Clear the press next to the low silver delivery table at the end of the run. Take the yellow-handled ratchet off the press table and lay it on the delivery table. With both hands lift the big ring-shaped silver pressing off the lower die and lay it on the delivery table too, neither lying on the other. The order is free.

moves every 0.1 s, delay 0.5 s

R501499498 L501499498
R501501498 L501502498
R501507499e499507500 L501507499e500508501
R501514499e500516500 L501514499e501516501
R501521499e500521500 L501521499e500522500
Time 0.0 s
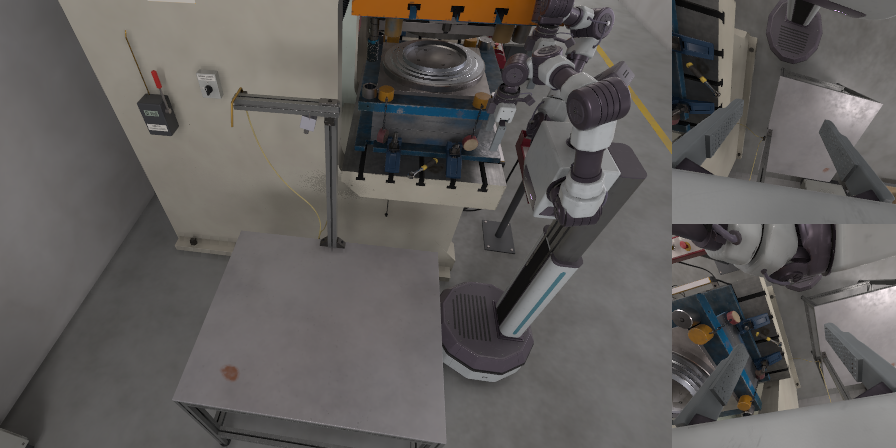C550 R664663550500600499486499401104e718629581 L627689501500600500486500401104e649618436

R502526498e498521500 L502526499e496523499
R502526498e498520500 L502526498e495523499
R501522498e499520500 L501522498e498521500
R501519498e499520500 L501519498e500521500
R501518498e499521500 L501518498e501520501
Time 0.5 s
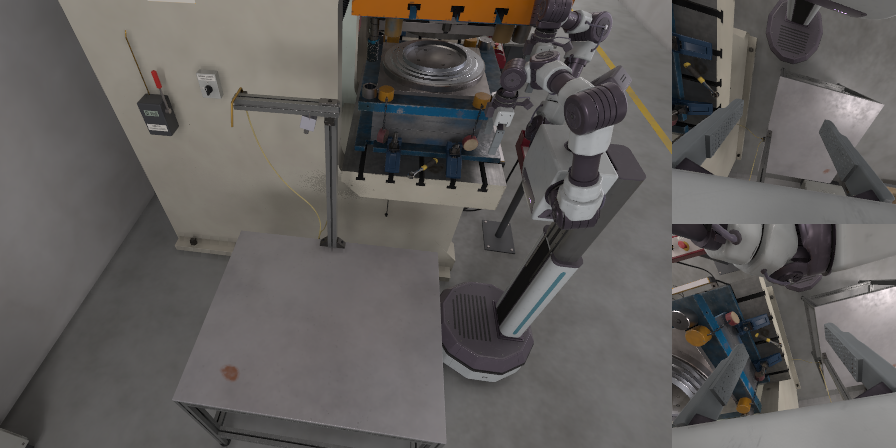C550 R664669550500600499486499401104e718634581 L627695501500600500486500401104e649624436

R502519499e499521500 L501520499e500521501
R501520499e499521500 L501521499e500521501
R501521499e499521500 L501520499e500521500
R501520498e499521500 L501519498e500521500
R501516498e500521500 L501516498e503520501
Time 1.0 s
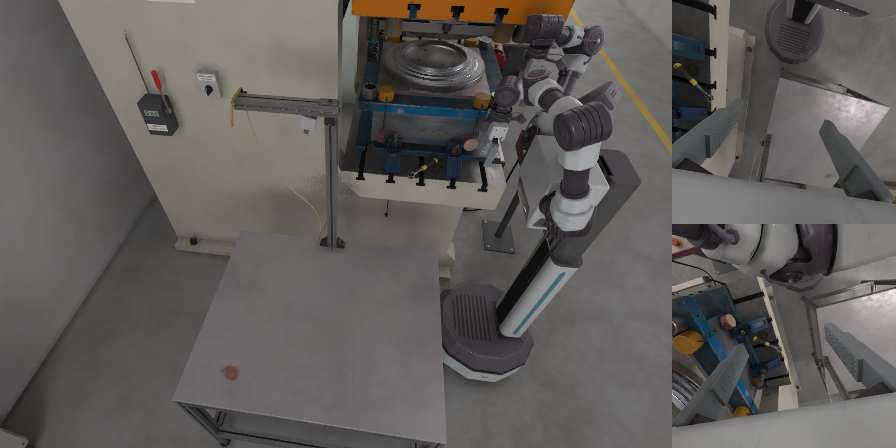C550 R664681550500600499486499401104e717645581 L627707501500600500486500401104e648635436

R501510498e501519501 L501511499e506516502
L502504499e504508502
hold
hold
hold
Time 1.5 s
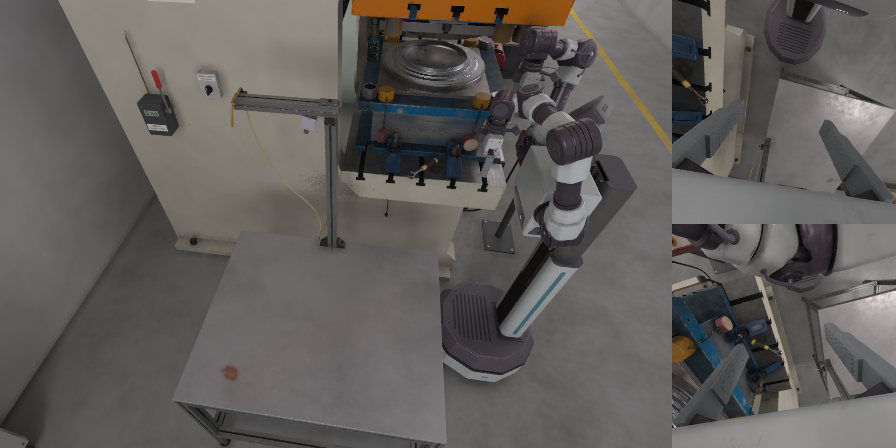C550 R664692550500600499486499401104e717657581 L627718501500600500486500401104e648646436

hold
hold
R502501498498501499500
R503504495494502497500e501502503
R503508493489503494500e503503504
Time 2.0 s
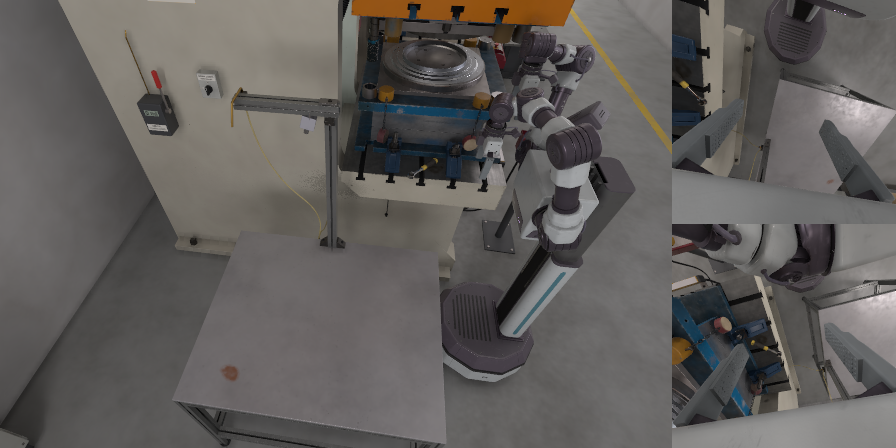C550 R664693550500600499486499401104e718659581 L627719501500600500486500401104e650648436

R502511490484505493500e504505507
R499513487479508492500e504508510
R494513486474510492500e505511512
R487512486471512493500e506513514
R479512489470516495500e507514514
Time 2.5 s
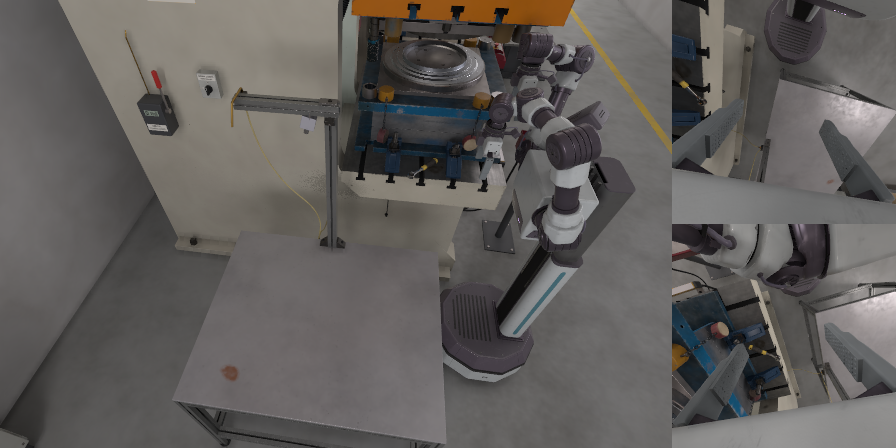C550 R664695549505599491483492402104e718660582 L627719501500600500486500401104e649648436

R470514495470520498500e509515514
R464518502471523500500e510516514
R461524510475525502500e509516514
R460531518479526502500e509517513
R463539525484527501500e508517512
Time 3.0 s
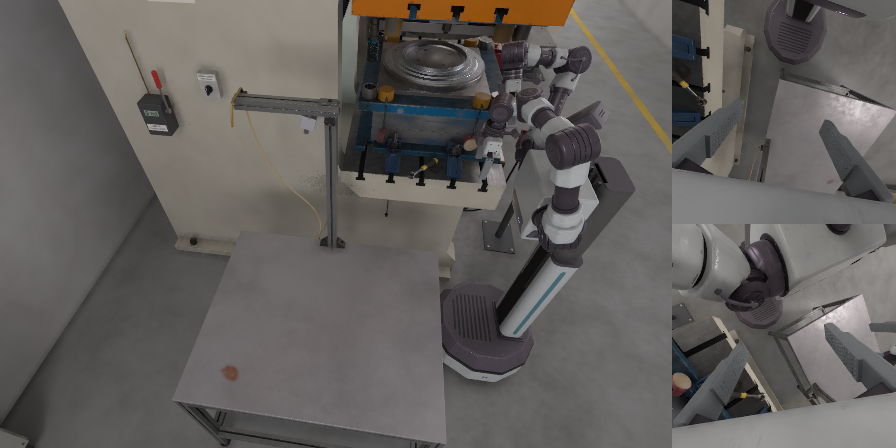C550 R658702543510582444461452422104e721666589 L627719501500600500486500401104e649648436

R469546528489527500500e508516511
R477548528494524499500e508514509
R485549526498521498500e506512508
R492546521500517497500e505510506
R498540516502514496500e504508504
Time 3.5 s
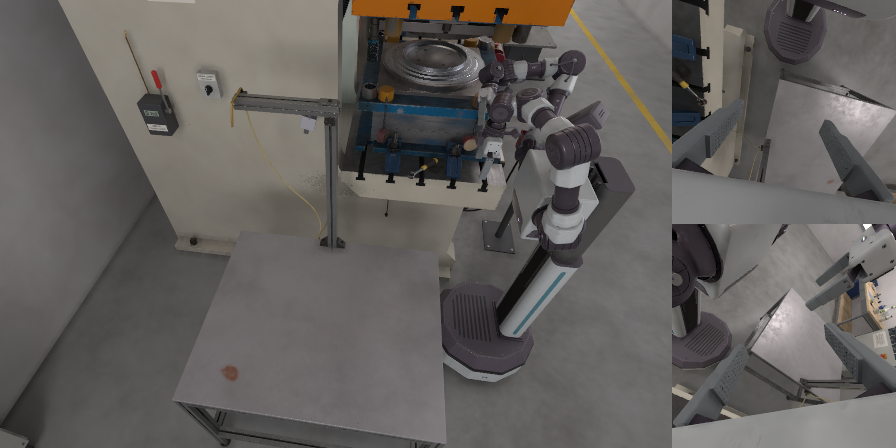C550 R638717550477550417438427473104e725675598 L627719501500600500486500401104e649648436

R501531512502510496500e503506503
R502519507502506498500e501503502
R502508502e500501501
hold
hold
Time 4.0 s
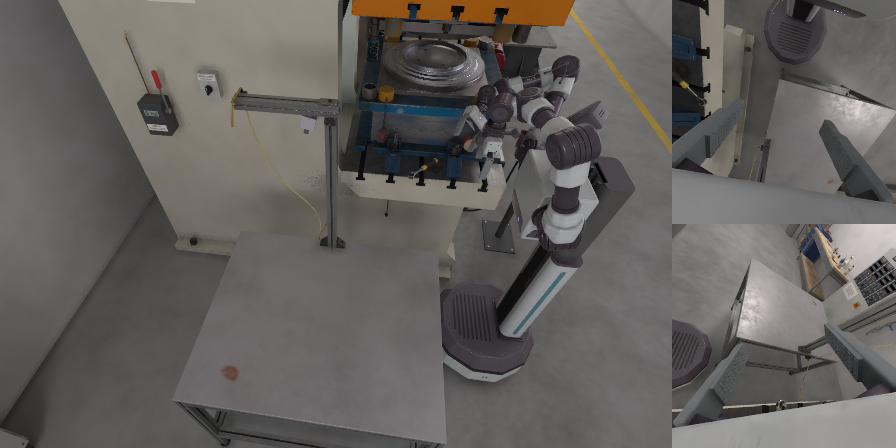C550 R630741563451546426430428501104e728682602 L627719501500600500486500401104e649648436

hold
hold
hold
R502499498
hold
hold
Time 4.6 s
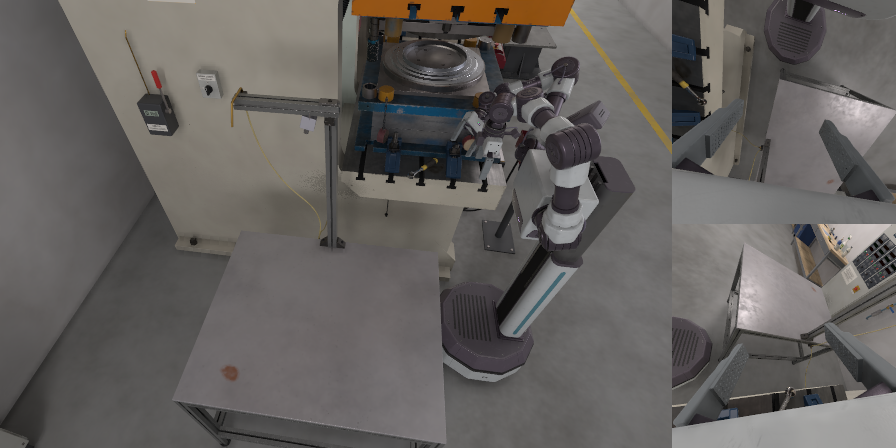C550 R631747565448548430429430504104e728683603 L627719501500600500486500401104e649648436

hold
R501498498 L501499499
R501494498e499496500 L501495499e501496501
R501488499e499489500 L501488498e501489501
R501482499e499483501 L501482498e500482501
R501477499e500479500 L501477498e501479502
R501472498e501478499 L501472499e505478503
R501474499e501479499 L501474499e504478503
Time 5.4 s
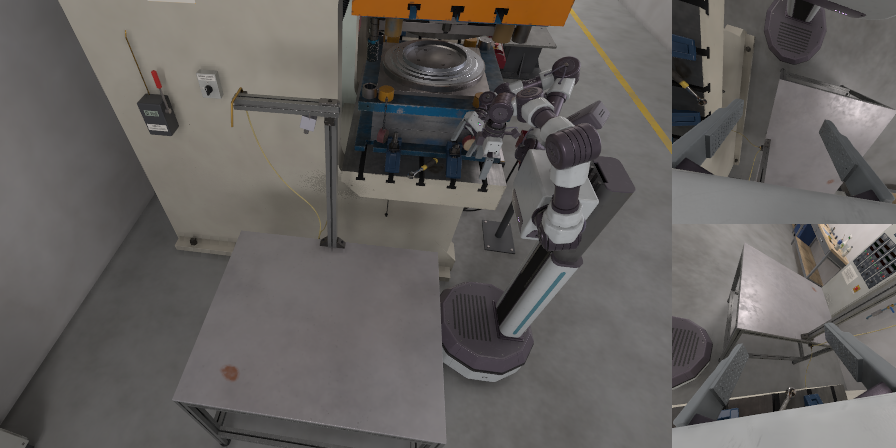C550 R631746565448548430429430504104e729682602 L627718501500600500486500401104e650647436

R501477499e500480501 L501478499e500479502
R501479498e499480501 L501480498e498479501
R500479498e499479501 L501479499e499479501
R501479498e499480501 L501479498e499479501
R501477499e500479500 L501478498e500479502
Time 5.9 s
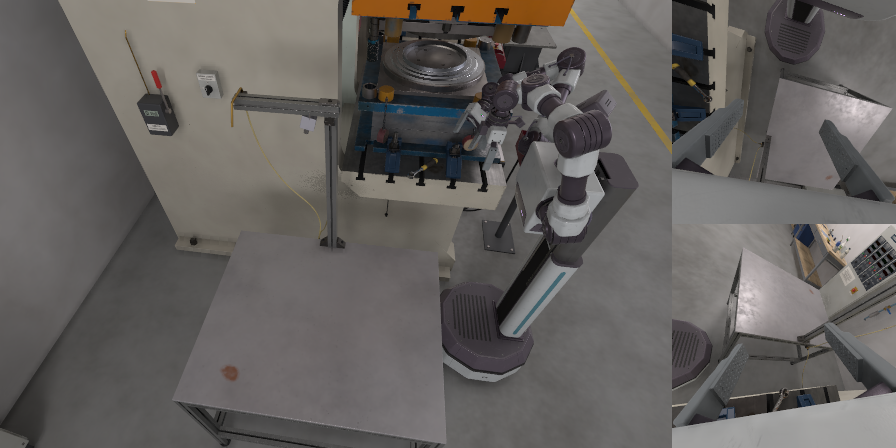C550 R631734565448549430429430504104e729671601 L627706501500600500486500401104e651636437

R502478499e500479500 L502478498e500479501
R501479499e499480501 L502479499e500479502
R501479498e499480501 L501479499e500479502
R501479498e499480501 L500480499e499479501
R501481498e498480502 L501482498e497480500
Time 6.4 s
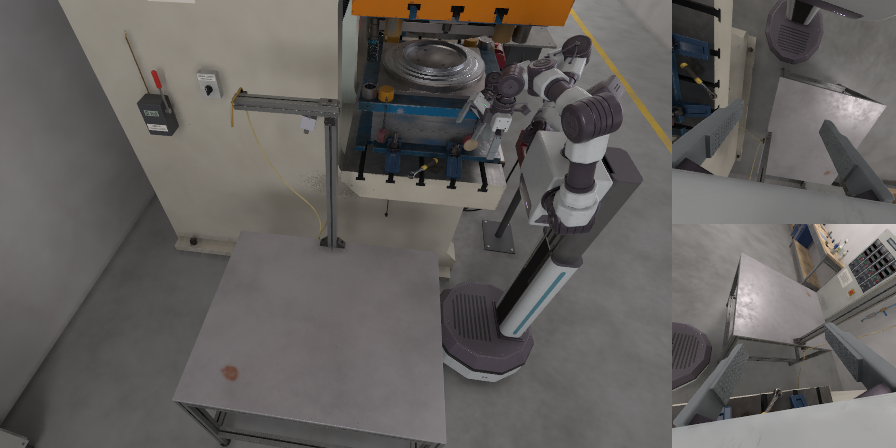C550 R631722565448548430429430504104e729660601 L627695501500600500486500401104e651625436

R501486499e497482503 L501486498e494482500
R501492499 L501492498e496490500
hold
hold
hold
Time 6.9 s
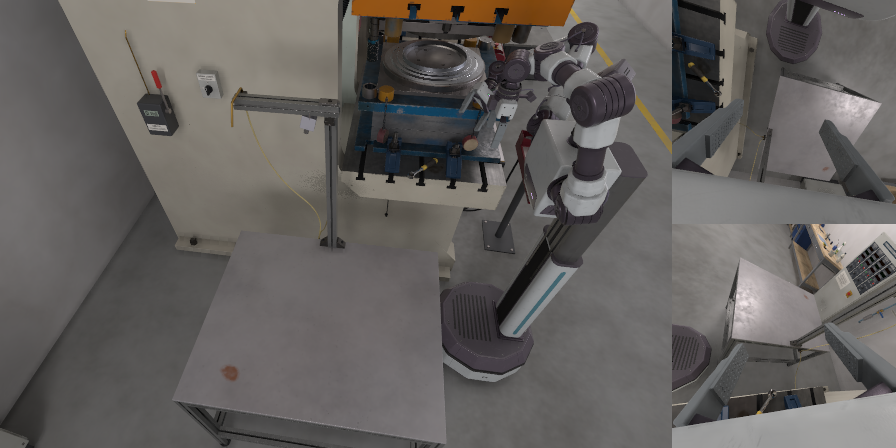C550 R631712565448548430429430504104e729649602 L627684501500600500486500401104e650614436

hold
hold
R500500499500501499500
R499502502499503498500e501506504
R497507508496505497500e503514509
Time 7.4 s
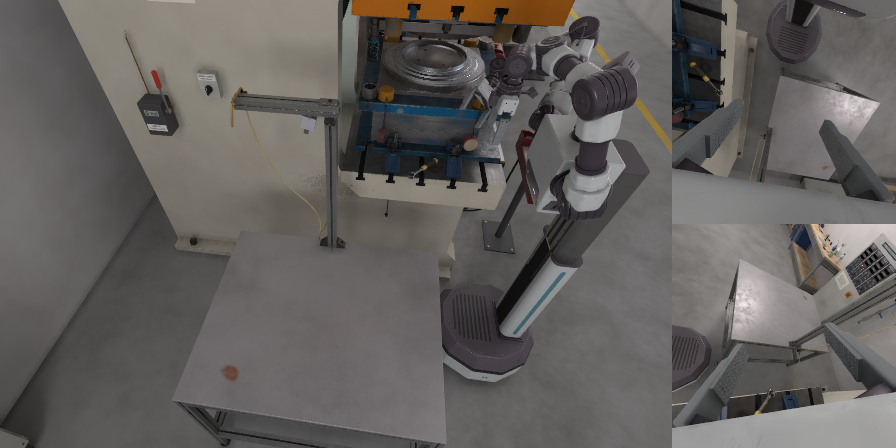C550 R631710565448548430429430504104e729646602 L627682501500600500486500401104e649612436

R495512514494508496500e503521513
R492519518492512493500e503530517
R489526520490514490500e501537521
R486535518488515487500e496544524
R484542515487515484500e490548524
R482549510486514481500e483552524
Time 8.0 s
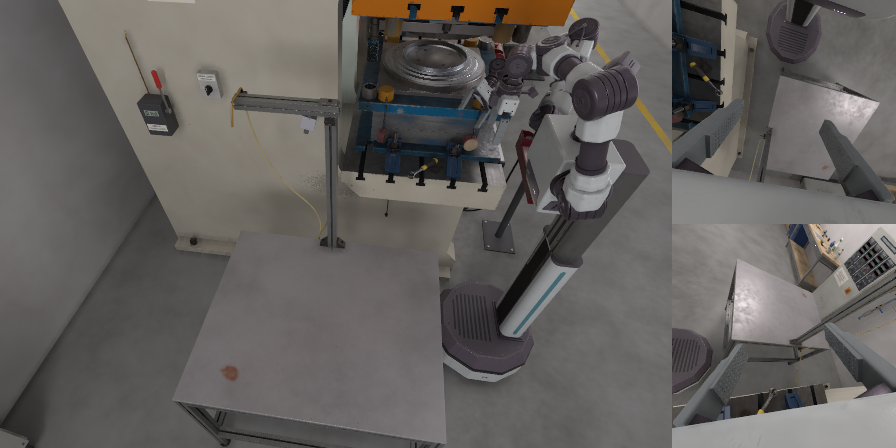C550 R630712568446548431427432511104e730651605 L627682500500600500486500401104e649612436

R480554503487513478500e474552523
R479559495489511475500e464549522
R480561488493509473500e455545519
R482559484497507472500e446537514
R484554484502505472500
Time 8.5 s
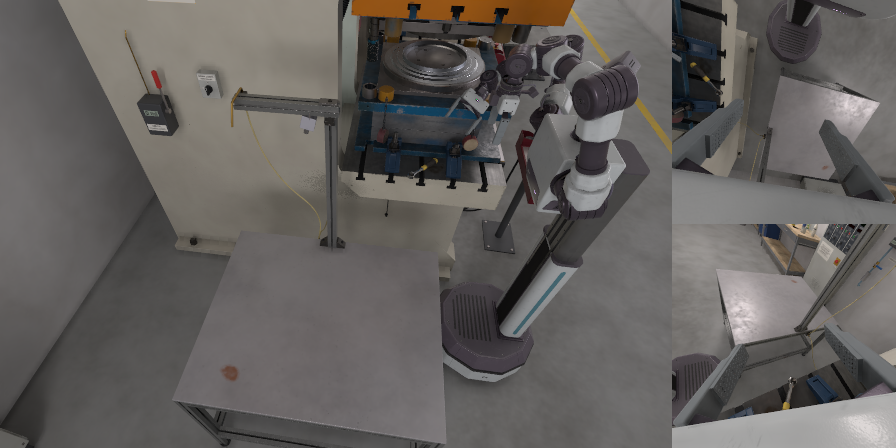C550 R621733578439547436420461546104e726675618 L627682501500600500486500401104e649612436

R487548487507504473500e437518504 Le499500503
R490543493512503474500e434509500
R490533503517503477500e434498496
R492524511520503480500e440490491
R493513519522503484500e447484488
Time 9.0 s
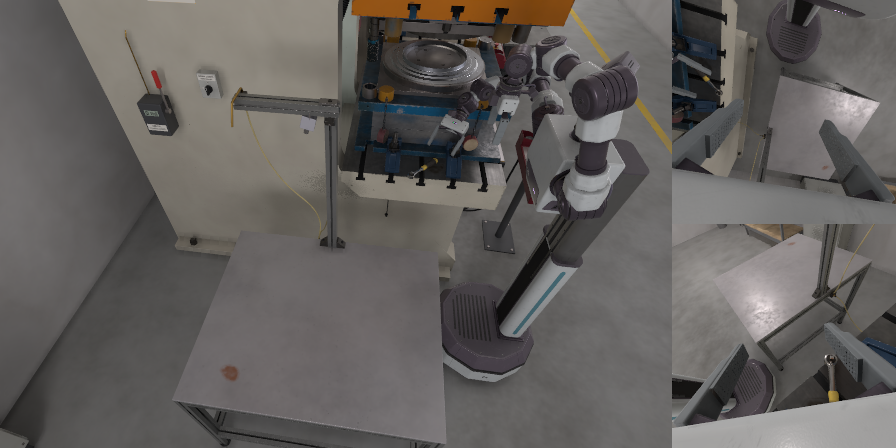C550 R611762574454562437421503561104e701697626 L627682501500600500486500401104e649611436

R493504524523504488500e454480486
R493497526522504491500e460479485
R493492526519504493500e466479485
R494490523516503495500e475482488
R496491517512502497500e483487491
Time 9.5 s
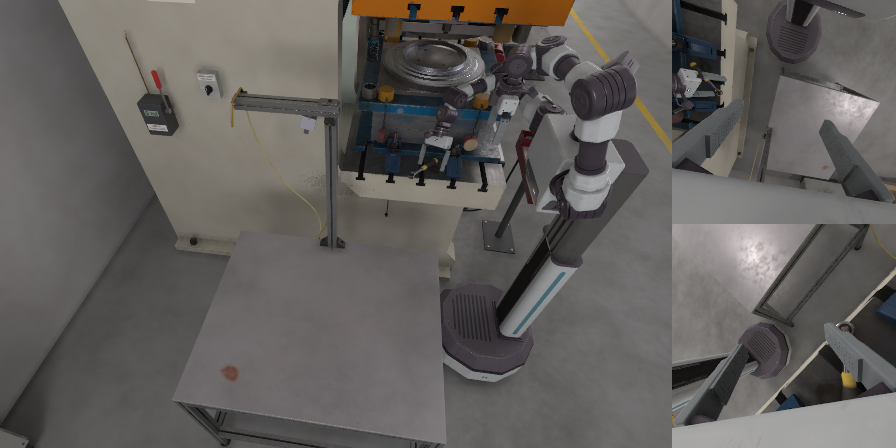C550 R605781575483590459430519569104e670696624 L627682501500600500486500401104e649612436

R499494509507501499500e489493493
R500497502 L502499499
R501499499501500500500
R501499499
hold
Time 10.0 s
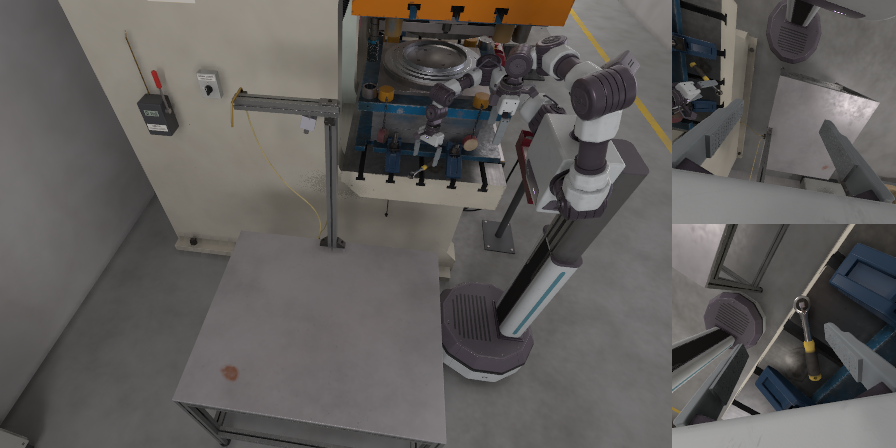C550 R601779589495600492437503577104e655686618 L627682501500600500486500401104e649611436

R501499498500500500484
R502503500
R503507503500500500460
R504512507500500500462
R505515508500500500460
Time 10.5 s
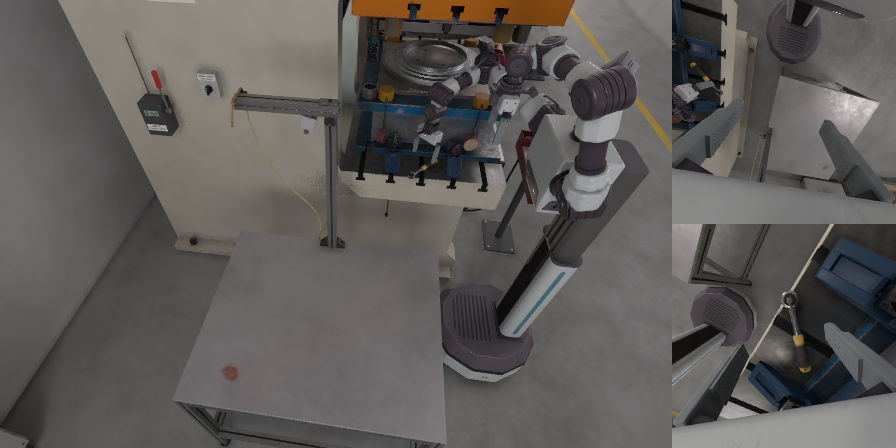C550 R601778591496600497437500578104e654685617 L627682501500600500486500401104e649612436

R504514507500500501464
R504511505
R502505503
hold
hold
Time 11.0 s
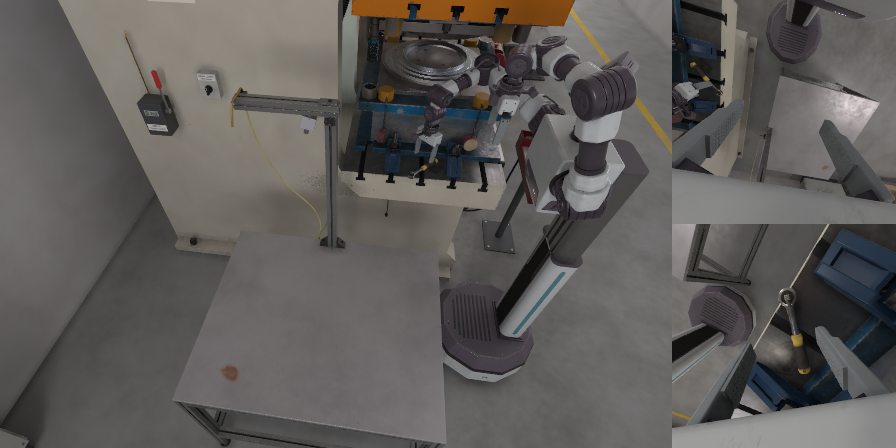C550 R602783593496600496437501578071e655687618 L627682501500600500486500401104e649612436

hold
R501504500
R501510502
R501517505
R500522507
